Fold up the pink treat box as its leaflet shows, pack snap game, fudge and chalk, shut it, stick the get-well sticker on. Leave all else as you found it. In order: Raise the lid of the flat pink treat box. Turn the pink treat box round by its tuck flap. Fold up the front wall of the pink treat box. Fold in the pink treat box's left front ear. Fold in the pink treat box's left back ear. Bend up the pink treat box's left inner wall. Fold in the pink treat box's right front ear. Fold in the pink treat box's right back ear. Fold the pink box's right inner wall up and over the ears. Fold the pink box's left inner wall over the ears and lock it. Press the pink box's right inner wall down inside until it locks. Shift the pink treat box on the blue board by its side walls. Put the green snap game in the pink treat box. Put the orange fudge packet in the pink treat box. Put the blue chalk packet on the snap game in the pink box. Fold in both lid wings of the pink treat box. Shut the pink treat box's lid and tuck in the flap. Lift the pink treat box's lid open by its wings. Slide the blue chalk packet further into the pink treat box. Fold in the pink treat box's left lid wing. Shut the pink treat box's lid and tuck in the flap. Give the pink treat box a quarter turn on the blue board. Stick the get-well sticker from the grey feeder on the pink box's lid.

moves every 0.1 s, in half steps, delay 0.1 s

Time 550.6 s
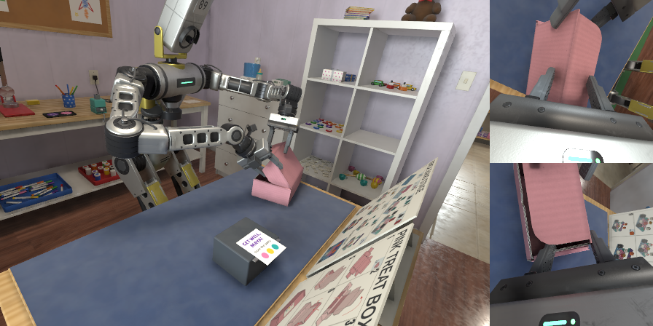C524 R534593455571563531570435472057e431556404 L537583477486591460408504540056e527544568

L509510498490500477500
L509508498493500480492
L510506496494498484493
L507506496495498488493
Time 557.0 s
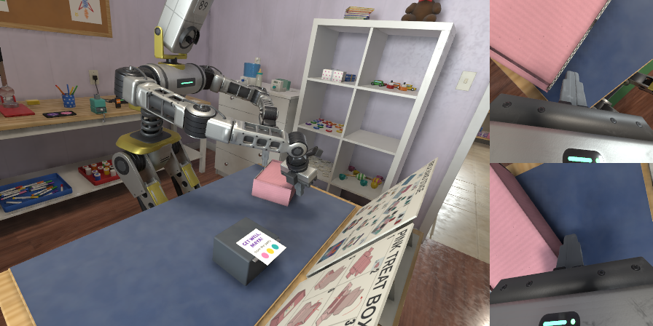C524 R558609449529591528570500428000e470550433 L533609499500591459400500500000e523554592

R465500494 L529500506
R455504492 L542500511
R449502494 L546500510
R445500498 L551500506
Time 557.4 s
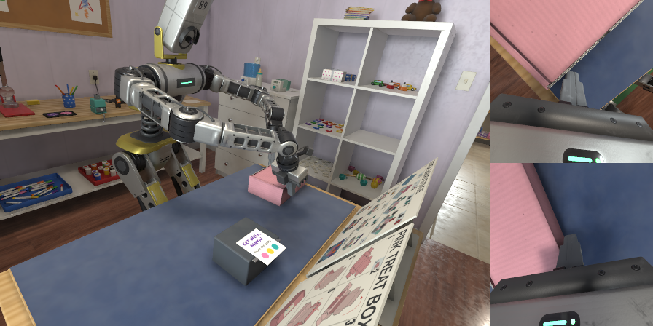C524 R550609448529591528570500428000e464550425 L539609500500591459400500500000e523554593

R443500502 L555500499
R443500505e451492458 L560500492
R443502511e457490464 L560500486
R444502518 L558500478
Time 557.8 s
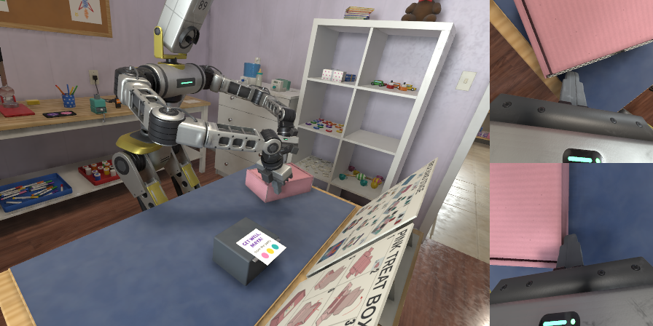C524 R538609448530591528569500428000e454549415 L551609500500591459400500500000e524554590

R445500525 L556500469
R450500534 L550500463
R455500537 L543500461
R462500539 L536498462
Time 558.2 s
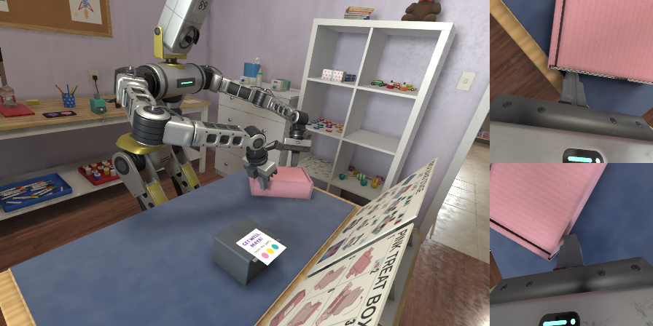C524 R526609455529591528570500428000e445548408 L564609492500591459400499500000e526554575

R471502539 L529498463
R478502536 L522500467
R484500533 L516502473
R492500521 L508502482
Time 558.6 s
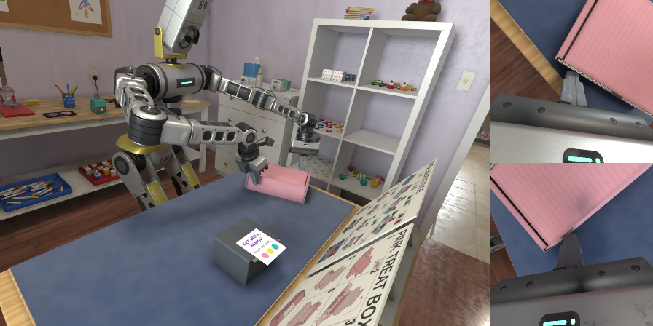C524 R520609462529591528570500428000e444548408 L569608485500591459400500500000e525553565

L503502492
hold
hold
hold
hold
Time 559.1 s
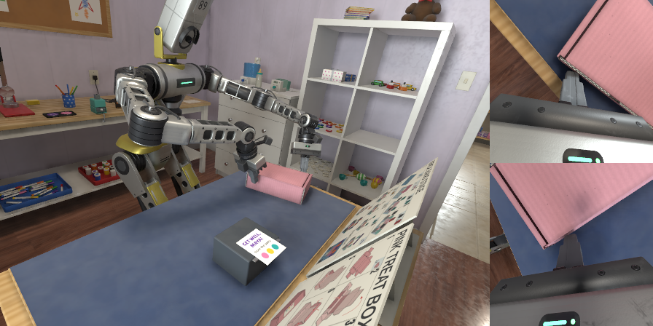C524 R520609463529591529570500428000e445548408 L569609484500591459400500500000e525553564

R496456490 L504452510
R495412480500504500500 L507410523500498503500
R508402482498518504500 L506418543488488516500
R525424491498534513500 L502462560477478534510
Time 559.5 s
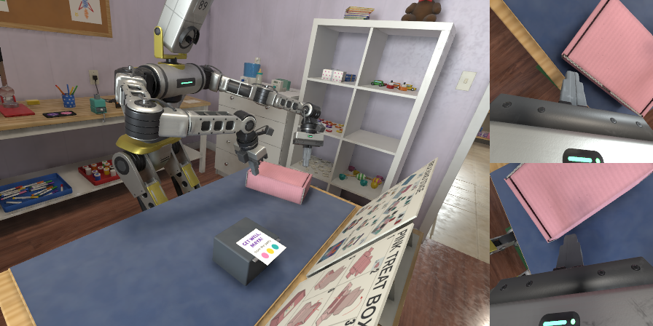C524 R519597461530591528568500426000e443544406 L570596487499591458400498498000e527548567

R544446495496554520500e554456530 L507496583468468548508
R556460493494568524500 L509508597460460554503
R561466494493574525500 L517504606457452554500
R561468494491576526500 L528496609456448550507
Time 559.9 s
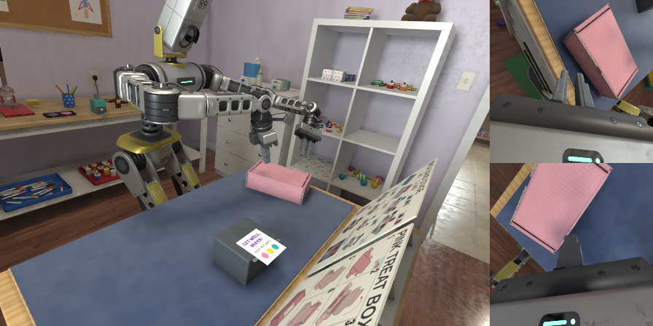C524 R531585459523597511525505403000e457533415 L572595509483570431414456476013e523555590

R560468492493576525500 L535484611458446543500
R554470495493572522500 L539480615462446539507
R534480496495546515500 L540476617466446533500
L543476617467448529504
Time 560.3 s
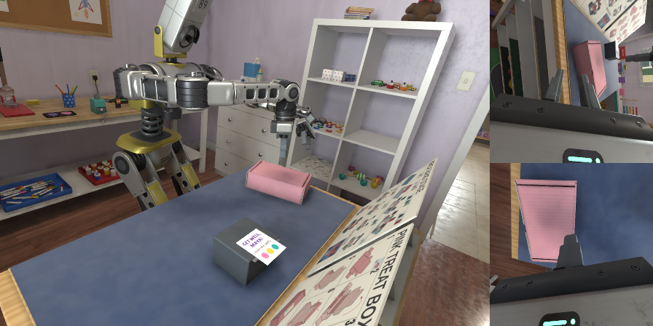C524 R541579458509600499478501402000e469529428 L579592530496546411441428465028e516560605

L540476617470450524500
L539476618472452520500
L536476621473454518500
L533476621475456517500
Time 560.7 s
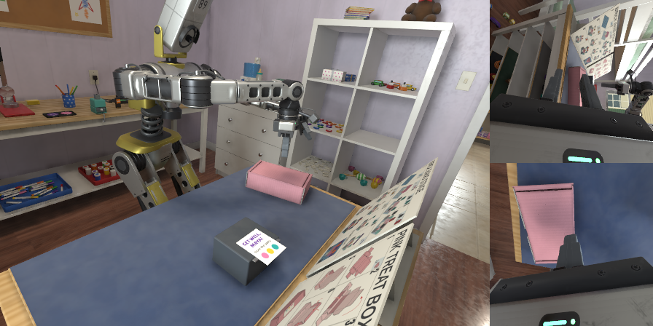C524 R542579458508600498476500403000e471528431 L588586556524528407468412465032e506560620

L527474621478456514500
L523476622478456512500e456470550
L521476623480458510500
L518478616481462509500
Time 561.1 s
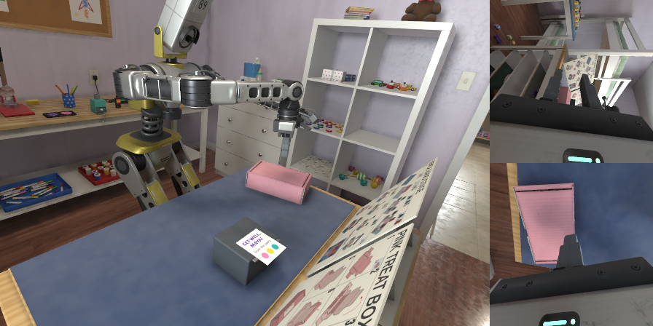C524 R542579458508600499476501403000e471528431 L594581582551517416488404474032e496556631

L510484571488476505500
L503494524
hold
L499502499500500500500
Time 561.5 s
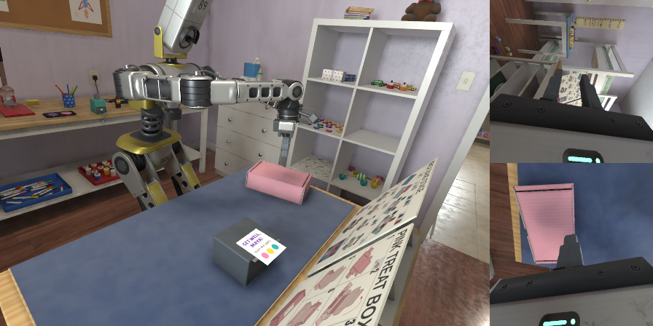C524 R542579458508600499476501403000e471528431 L596578595563513423495402479032e492551635

hold
hold
L501500499
B500500496
B500500488
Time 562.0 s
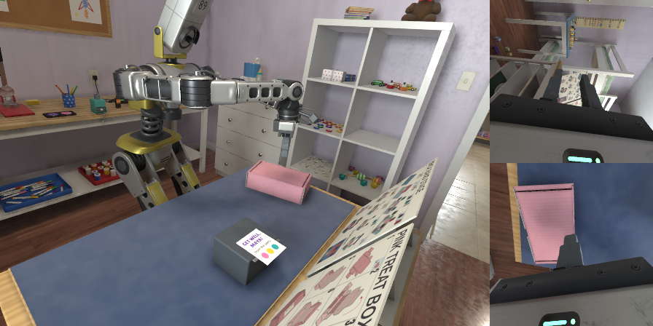C524 R542579458508600499476501403000e470528431 L596578595563513423494402479032e492551635

B500500479
L500500497 B500500471
R499500499 B500500463
B500500456
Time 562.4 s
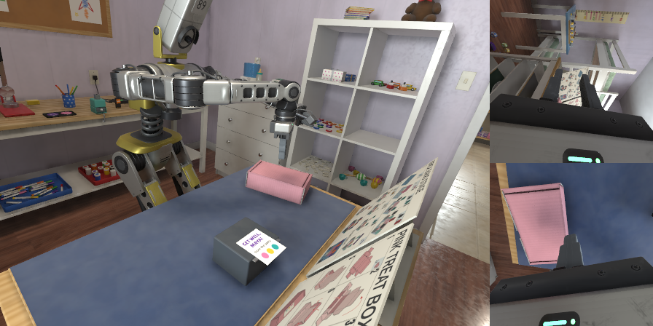C524 R537579450508600498469500405000e462528427 L600578582557513419493402480032e501551629

B500500449
L501500499 B500500442
R499500499 L500500497 B500500436
B500500431
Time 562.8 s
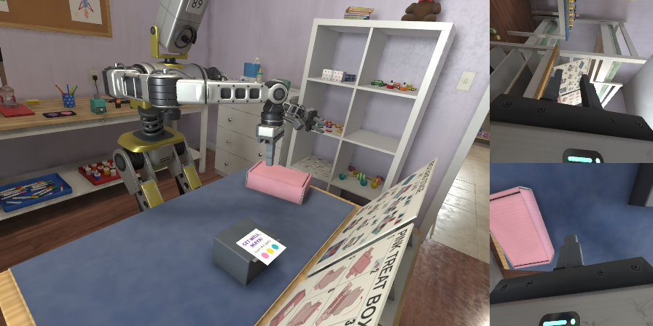C524 R525579434508600497457501410000e450528423 L606578557545513412490402481032e512551618

B500500427
B500500423
B500500420
B500500418
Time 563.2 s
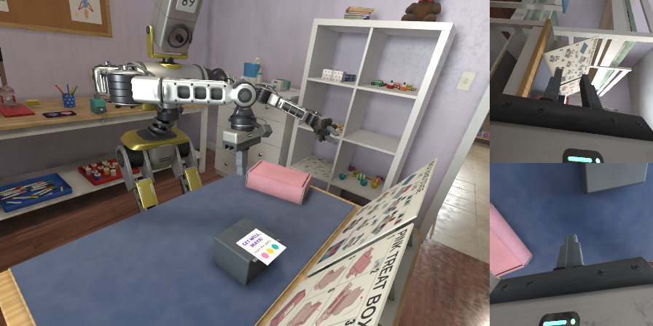C524 R502579414507600495438501421000e426528418 L608578516525513404486402483032e530551596

R499500499 B500500417
L500500500 B500500417
B500500417
B500500419
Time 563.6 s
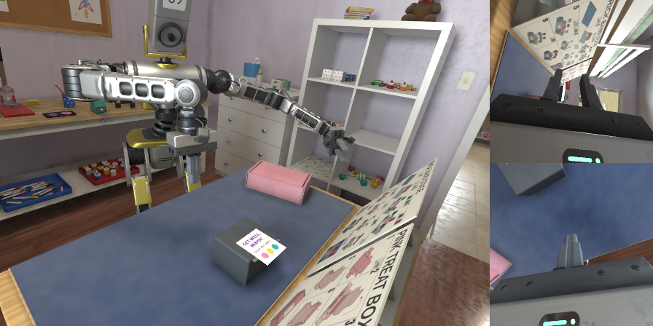C524 R471579397506600494421501439000e399528420 L599578470501513401483402487032e543551566

B500500422
B500500425
B500500428
B500500433
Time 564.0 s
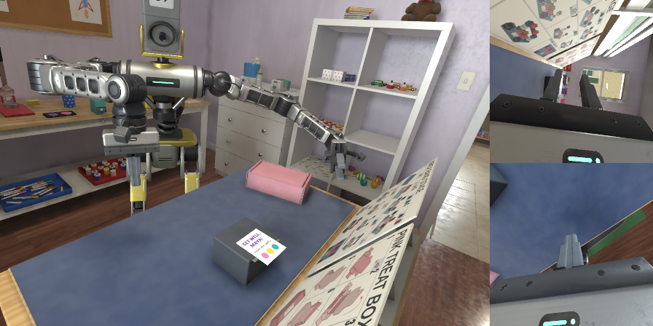C524 R439579388504600493409501460000e374528428 L580578429477513403480402492032e549552536

R503500500 B500500439
B500500446
L501500501 B500500452
B500500459
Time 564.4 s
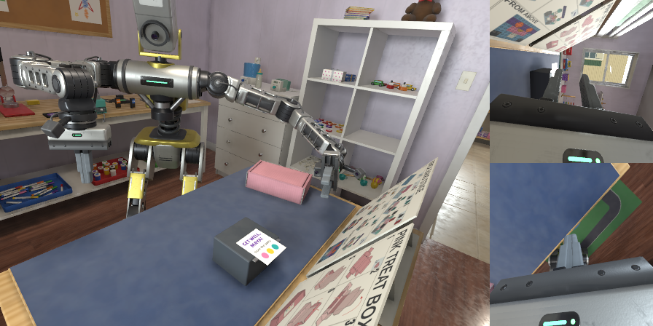C524 R413579387503600492403501477000e356528438 L559578401460513409479402495032e548551512

L501498501 B500500467
B500500476
L503500503 B500500484
R503500500 L503502503 B500500492
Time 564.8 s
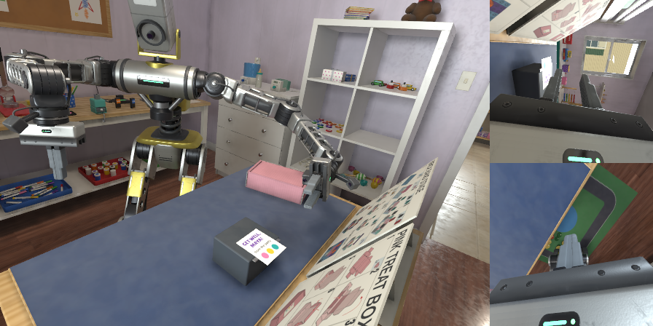C524 R397579389502600492401501488000e347528446 L544578387450513414479402498032e546551498

hold
hold
hold
L500500500
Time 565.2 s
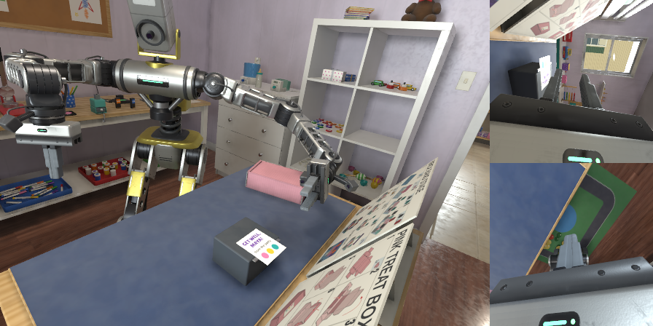C524 R396579389502600492401501489000e347528446 L544578386450513415479402498032e546551497

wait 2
L488536489
L479572479500498500500
L473590473
L475582474500498500500
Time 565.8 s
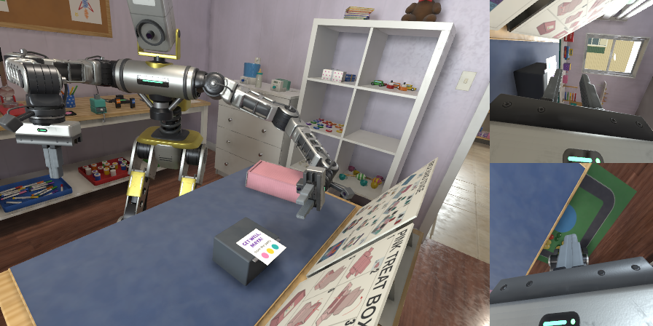C524 R396579389501600492401501489000e347528446 L541586384450513414479402498032e543557495

L472560469
L472534460
L474512456
L476506455
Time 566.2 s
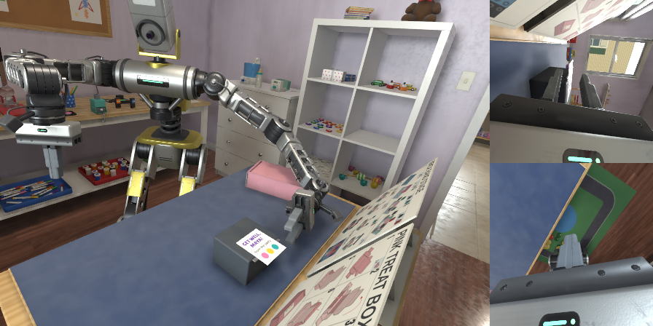C524 R396579389501600492401500489000e347528446 L535599377450513414479402498032e537567487

L477502456
L477502462
L487502477
hold
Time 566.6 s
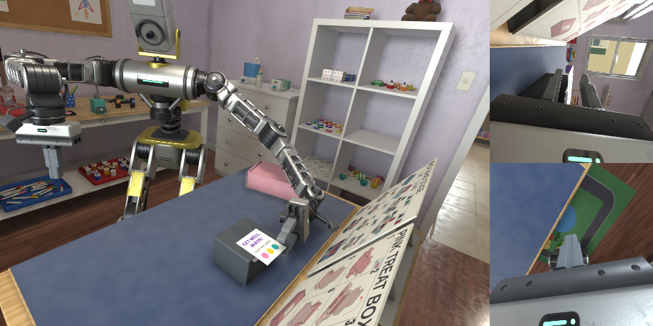C524 R396579389501600492401501489000e347528446 L530600367450513414479402498032e531569477

hold
L499500501500500500469
hold
hold
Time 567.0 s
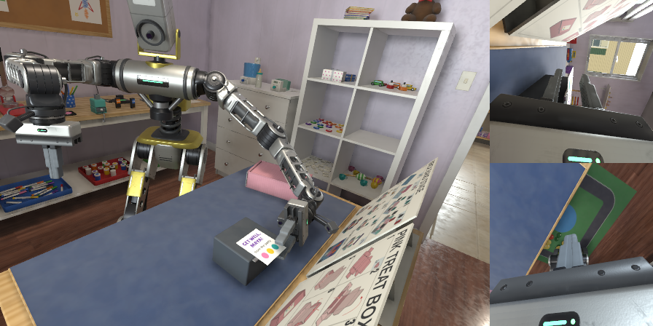C524 R396579389501600492401501489000e347528446 L530600367451513414479402498032e531569477

hold
hold
hold
L501500499
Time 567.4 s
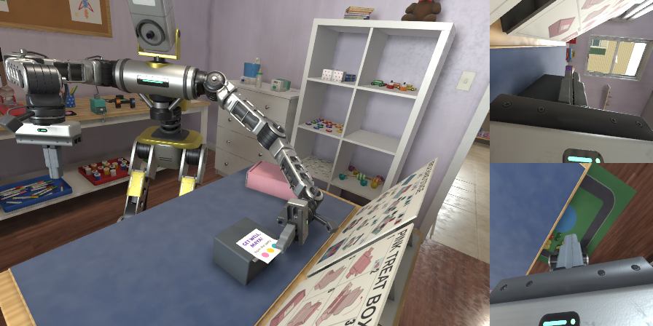C524 R396579389501600492401501489000e347528446 L530600367451513414479402498000e531569477

L501482499
L501458499
L506444497500498500500
L506444495
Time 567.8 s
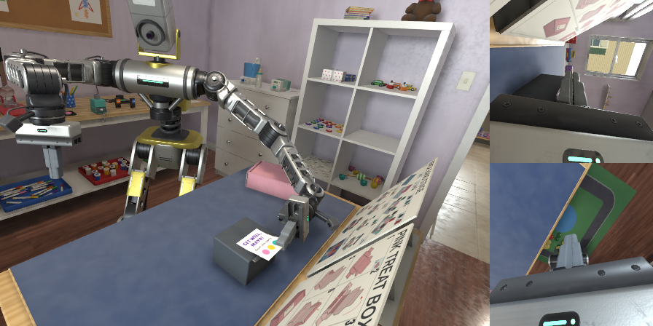C524 R396579389501600492401501489000e347528446 L530595367451513414479402498000e533567479

L506446495
L506450495
L506468497
hold
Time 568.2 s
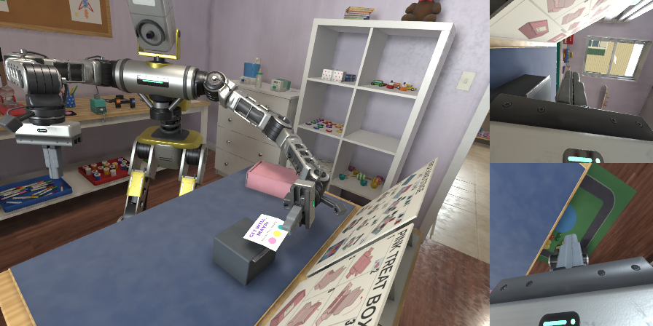C524 R396579389501600492401501489000e347528446 L531584366451513414479402497000e536562480

L500500500
hold
L494500503
L468498510500492500500
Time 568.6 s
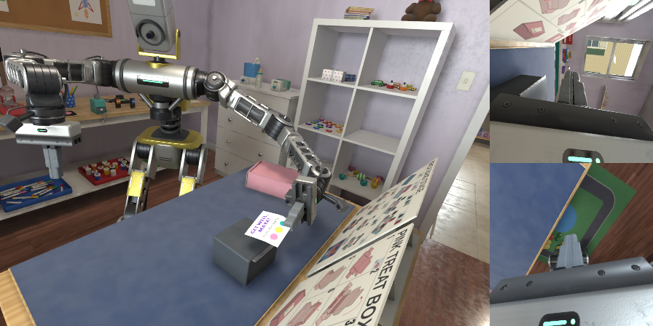C524 R396579389501600492401501489000e347528446 L531583366451513414479402497000e537561480

L439498519500486500500
L418498528500482500500
L412498530500480500500
L409498530500480500500
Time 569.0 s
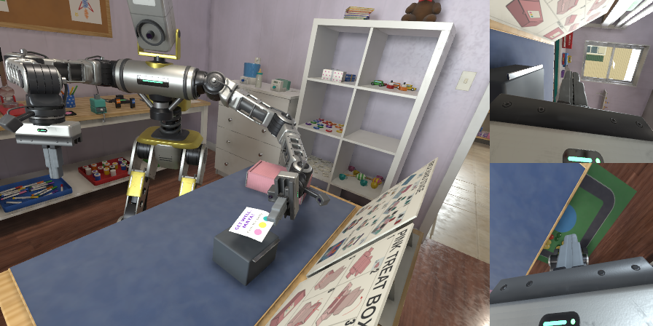C524 R396579389501600492401501489000e347528446 L520582369459513410479402495000e541560489

L409496530500480500500
L409496530500480500500
L409496530500480500500
L411496529499480501500
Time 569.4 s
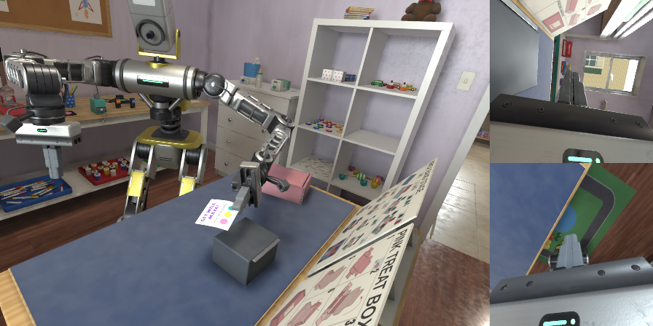C524 R396579389501600492401501489000e347528446 L498582377475513404480402492000e539568496

L412498530499480501500e458568492
L412498530500480500500e447572486
L411498529500480500500
L411496529500480500500
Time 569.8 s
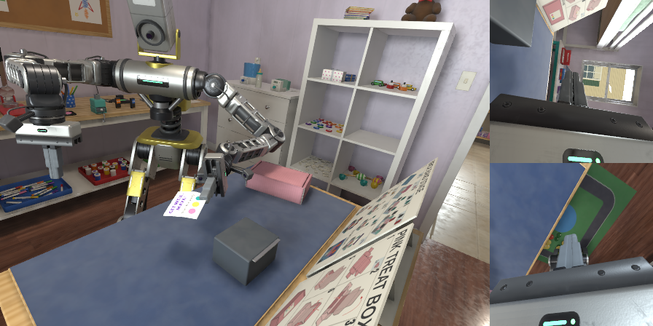C524 R396579389501600492401500489000e347528446 L481581383487513402482402489000e532579494

L411498529500480500500
L411498529500478500500
L506504497500500500500
hold
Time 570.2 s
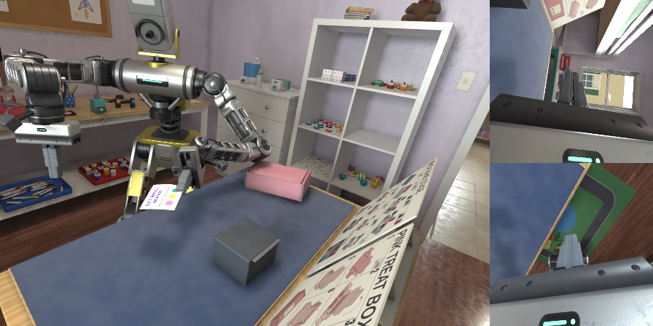C524 R396579389502600492401501489000e347528446 L469580387497513401482402488000e522588491

hold
hold
hold
hold
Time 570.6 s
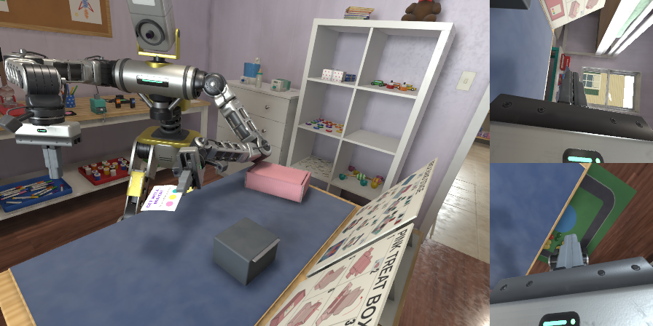C524 R396579389502600492401501489000e347528446 L469580387497513401482402488000e522588491

L500500500e506492495
Le512486492
Le512484492
L503500500
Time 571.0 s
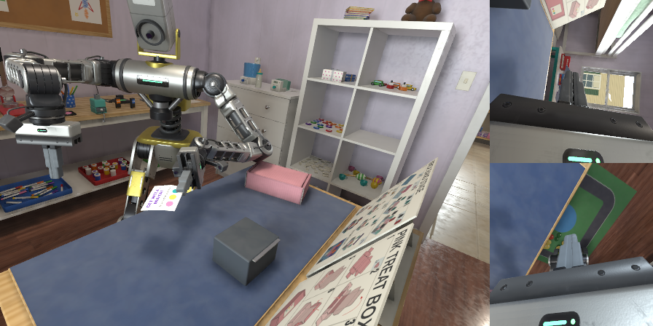C524 R396579389501600492401501489000e347528446 L469581387497513401483402488000e523586489

hold
hold
hold
hold
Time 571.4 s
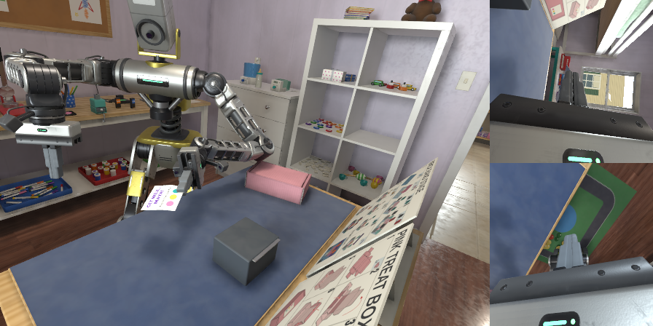C524 R396579389501600492401501489000e347528446 L470580387497513401483402488000e524586489

Le515480487
Le528458475
Le530448471
L500500500e526450472
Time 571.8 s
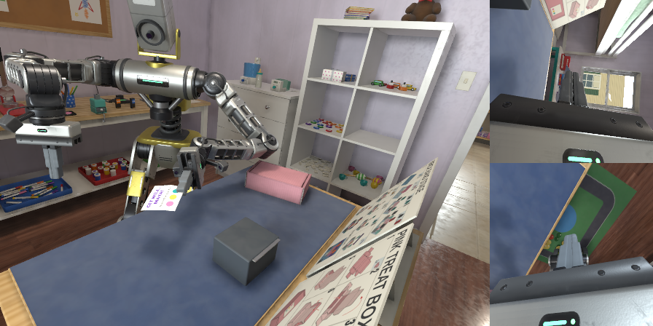C524 R396579389501600492401501489000e347528446 L470580387497513401482402488000e527581487

Le521452473
Le517454474
Le516454475
Le513456475
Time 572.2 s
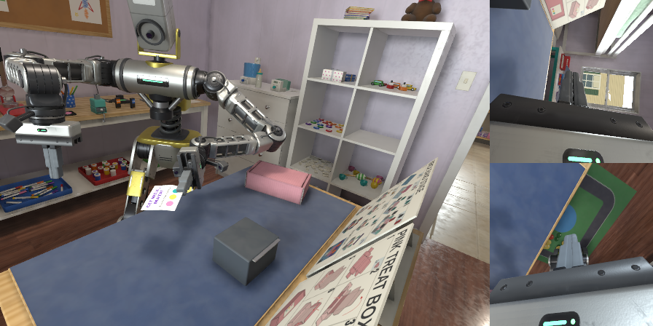C524 R396579389501600492401501489000e347528446 L470580387497513401483402488000e532571481

Le510456475
Le507458478
Le504460478
Le503462479
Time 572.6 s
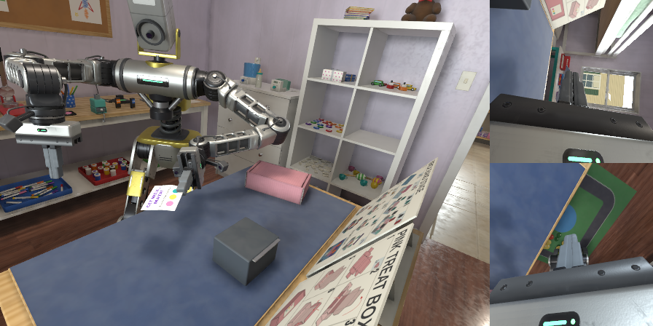C524 R396579389501600492401501489000e347528446 L470580387497513401483402488000e534562476

Le501460477
Le500466482
hold
hold
